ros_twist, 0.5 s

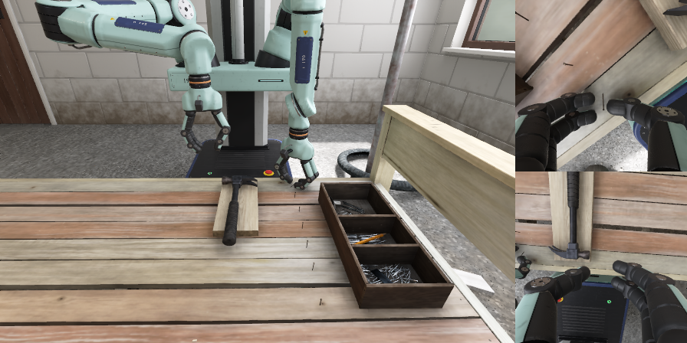R 447 -77 516, 0 2 -100, 1 -100 -2, 36, tips 0 -30 177, 15 29 178, -15 29 178. L 425 210 358, 0 0 -100, -62 -79 0, 15, tips 0 20 159, 15 -18 160, -15 -18 160. Camera 1191 71 823, -88 1 -48, 1 100 0

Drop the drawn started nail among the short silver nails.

right_twist: {linear: {x: -0.012, y: -0.015, z: 0.012}, angular: {x: 0.00, y: 0.00, z: 0.00}}
right_gripper: {position: 0.037}
right_thumb: {thumb_x: 0.000, thumb_y: 0.000, thumb_z: 0.000}
right_index: {index_x: 0.000, index_y: 0.000, index_z: 0.000}
right_middle: {middle_x: 0.000, middle_y: 0.000, middle_z: 0.000}
left_twist: {linear: {x: 0.000, y: 0.000, z: 0.000}, angular: {x: 0.00, y: 0.00, z: 0.00}}
left_gripper: {position: 0.015}
left_thumb: {thumb_x: 0.000, thumb_y: 0.000, thumb_z: 0.000}
left_index: {index_x: 0.000, index_y: 0.000, index_z: 0.000}
left_middle: {middle_x: 0.000, middle_y: 0.000, middle_z: 0.000}
